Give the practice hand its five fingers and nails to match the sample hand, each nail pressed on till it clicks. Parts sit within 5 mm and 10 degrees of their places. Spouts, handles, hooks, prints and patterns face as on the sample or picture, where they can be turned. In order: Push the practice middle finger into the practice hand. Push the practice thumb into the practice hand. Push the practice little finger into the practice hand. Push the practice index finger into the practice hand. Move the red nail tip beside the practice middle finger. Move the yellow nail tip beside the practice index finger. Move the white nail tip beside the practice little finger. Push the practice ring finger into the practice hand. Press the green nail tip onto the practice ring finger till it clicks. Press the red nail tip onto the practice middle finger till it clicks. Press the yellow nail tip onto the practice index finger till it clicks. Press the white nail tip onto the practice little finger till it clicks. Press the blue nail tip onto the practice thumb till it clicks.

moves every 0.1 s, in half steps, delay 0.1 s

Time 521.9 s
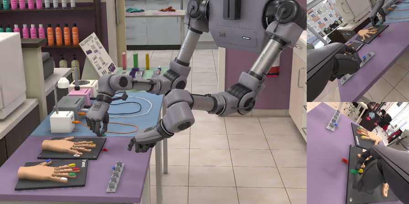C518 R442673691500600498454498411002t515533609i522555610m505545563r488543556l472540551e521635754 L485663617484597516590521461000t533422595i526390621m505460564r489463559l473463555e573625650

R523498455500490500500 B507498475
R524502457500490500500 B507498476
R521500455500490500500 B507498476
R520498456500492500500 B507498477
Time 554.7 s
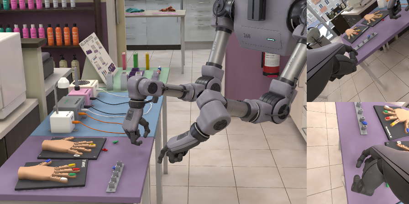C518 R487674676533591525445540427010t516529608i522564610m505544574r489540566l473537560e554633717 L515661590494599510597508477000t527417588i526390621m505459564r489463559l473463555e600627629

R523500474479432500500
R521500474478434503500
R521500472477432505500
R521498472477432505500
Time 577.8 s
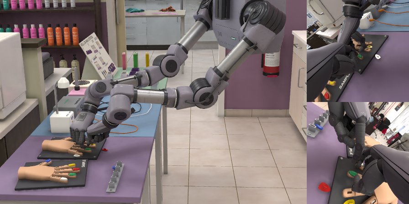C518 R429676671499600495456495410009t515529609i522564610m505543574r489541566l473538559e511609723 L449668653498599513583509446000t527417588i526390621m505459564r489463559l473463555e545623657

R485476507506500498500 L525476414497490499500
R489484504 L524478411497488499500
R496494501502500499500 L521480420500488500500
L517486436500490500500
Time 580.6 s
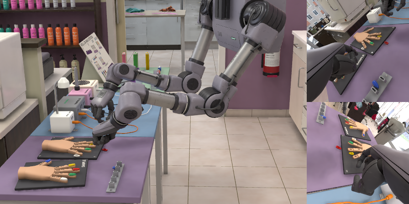C518 R444666712500600499436499423009t515529609i522564610m505543574r489541566l473538559e536634743 L454662633496599512585509448000t527417588i526390621m505459564r489463559l473463555e547624645

L484510541501520502500
L484510541501520502500
L482510541501518502500
L482510541499518503500
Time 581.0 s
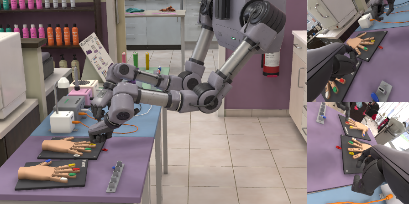C518 R444666712499600499437499423009t515529609i522564610m505543574r489541566l473538559e536634743 L450665642497599513577511437000t527417588i526390621m505459564r489463559l473463555e542621648

L482510541499518503500
L483510539501518502500
L481510540501518502500
L482510541501518502500
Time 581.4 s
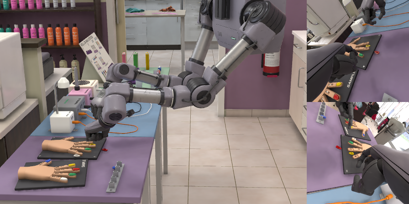C518 R444666712499600499437499423009t515529609i522564610m505543574r489541566l473538559e536634743 L447667651497599513567511426000t527417588i526390621m505459564r489463559l473463555e536615651

L480510544501520502500
L482510541501518502500
L480508542501518502500
L482510537501516502500
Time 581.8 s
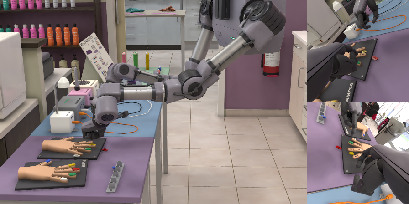C518 R444666712499600499437499423009t515529609i522564610m505543574r489541566l473538559e536634743 L442670660498599514556513418000t527417588i526390621m505459564r489463559l473463555e529606652

L481508533501514502500
L490506526500512500500
hold
L501502504
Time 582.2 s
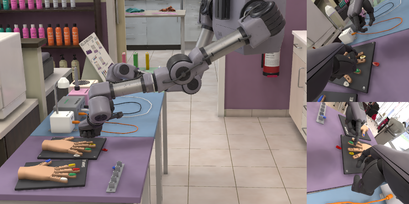C518 R444666712499600499436499423009t515529609i522564610m505543574r489541566l473538559e536634743 L439671667499599514547513413000t527417588i526390621m505459564r489463559l473463555e520592651

hold
hold
hold
L500504506500496500500
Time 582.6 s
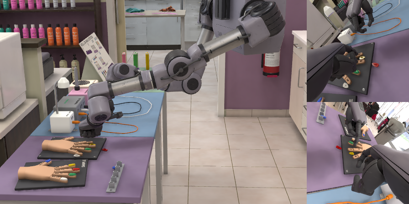C518 R444666712500600499437499423009t515529609i522564610m505543574r489541566l473538559e536634743 L439671667499599514547513413000t527417588i526390621m505459564r489463559l473463555e520592651

L504506511500490500500
L507508517501486502500
L507508517501484502500
L503506516503486501500
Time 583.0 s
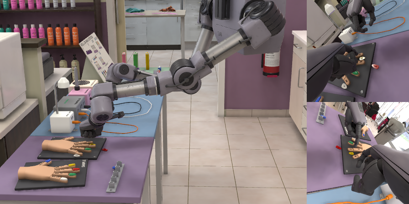C518 R445666712500600499437499423009t515529609i522564610m505543574r489541566l473538559e536634744 L440672670497599514554514417000t527417588i526390621m505459564r489463559l473463555e528606657

L500506513502488499500
L500504506500492500500
hold
hold
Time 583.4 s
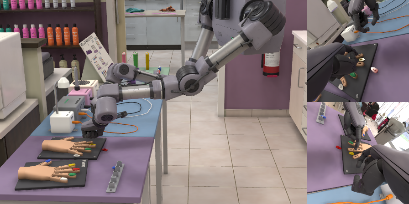C518 R444666712500600499437499423009t515529609i522564610m505543574r489541566l473538559e536633743 L441673672496599515560514421000t527417588i526390621m505459564r489463559l473463555e531609659

L500500500
L501502502
L503512501
L503522501
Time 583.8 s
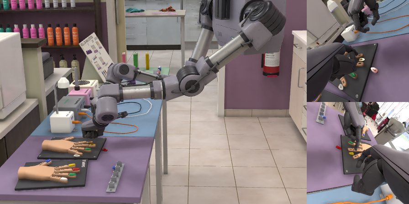C518 R444666712500600499437499423009t515529609i522564610m505543574r489541566l473538559e536634743 L441674672496599515560514421000t527417588i526390621m505459564r489463559l473463555e531609659

L502524499
L500520500
L500512500
hold
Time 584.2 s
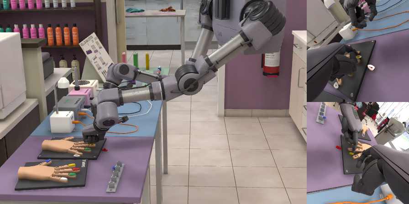C518 R444666712500600499437499423009t515529609i522564610m505543574r489541566l473538559e536634743 L441678672496599515560514421000t527417588i526390621m505459564r489463559l473463555e529607658

hold
hold
L497502499
L497504499
L497504499497500499500
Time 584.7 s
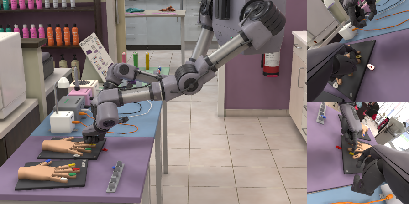C518 R444666712500600499437499423009t515529609i522564610m505543574r489541566l473538559e536634743 L441679672496599515560514421000t527417588i526390621m505459564r489463559l473463555e529607658

hold
L500500500
hold
hold
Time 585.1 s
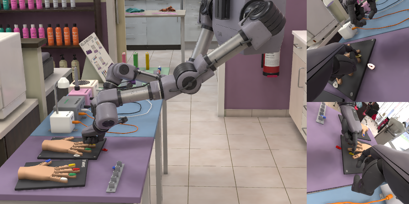C518 R444666712500600499437499423009t515529609i522564610m505543574r489541566l473538559e536634743 L441679672496599514560513421000t527417588i526390621m505459564r489463559l473463555e528606658

hold
L504502501
L511502501
L513500502
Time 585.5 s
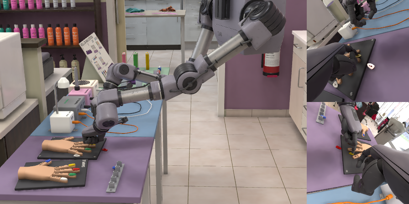C518 R444666712500600499437499423009t515529609i522564610m505543574r489541566l473538559e536634743 L441679672496599514560513421000t527417588i526390621m505459564r489463559l473463555e530608658

L515500501
L515500500
L515500500
L515502500
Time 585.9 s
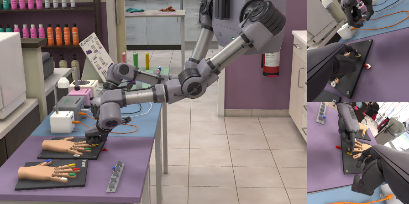C518 R444666712500600499437499423009t515529609i522564610m505543574r489541566l473538559e536634744 L444679672496599514560513421000t527417588i527389621m505459564r489463559l473463555e534613660

L513502502
L511498503
L511496501
L506490500
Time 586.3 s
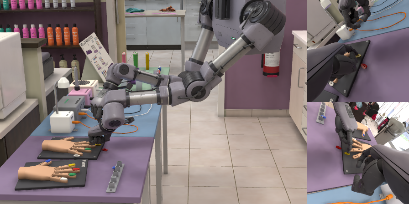C518 R444666712500600499437499423009t515529609i522564610m505543574r489541566l473538559e536634744 L447679672496599514560513421000t527417588i526390621m505459564r489463559l473463555e537616662

L502484499
L498478501
L498476501
L500482500
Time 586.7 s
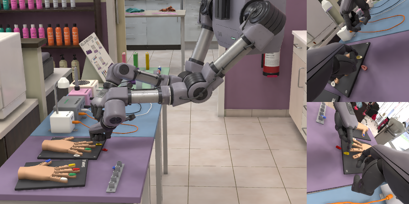C518 R444666712500600499437499423009t515529609i522564610m505543574r489541566l473538559e536634744 L448675672496599513560513421000t527417588i526390621m505459564r489463559l473463555e538617663

hold
hold
hold
L503502489502506499500
